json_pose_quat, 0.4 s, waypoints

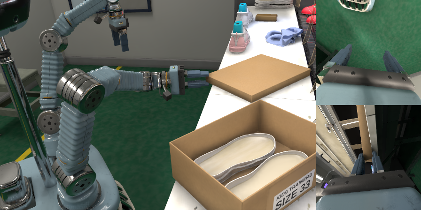R 572 -237 793, 85 -52 0, 0 0 -100, 26. L 424 203 838, 0 0 -100, 0 100 0, 94. Camera 34 -1043 1242, 34 80 -49, 89 -44 -10
{"right": {"position": [0.572, -0.237, 0.793], "rotation": [0.347, -0.345, 0.616, -0.617], "gripper": 0.026}, "left": {"position": [0.424, 0.203, 0.838], "rotation": [0.001, 0.000, -1.000, 0.000], "gripper": 0.094}}

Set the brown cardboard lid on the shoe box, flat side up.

{"right": {"position": [0.572, -0.237, 0.797], "rotation": [0.348, -0.348, 0.616, -0.615], "gripper": 0.020}, "left": {"position": [0.425, 0.203, 0.838]}}
